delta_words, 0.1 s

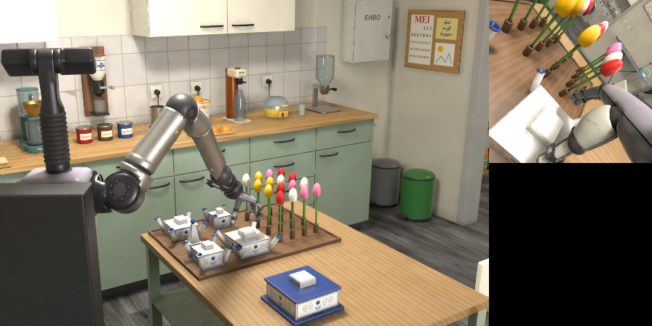R -1 714 1746, 0 100 0, 86 0 51, 81, tips 13 -10 103, 20 88 105, 5 89 105, -9 34 55. Base. Camera 833, 0 28 96, 100 1 0

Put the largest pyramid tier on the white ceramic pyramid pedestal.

R right 2 down 15 away 1 close 4t500503501i500493501m500496500r500500500 B500500500
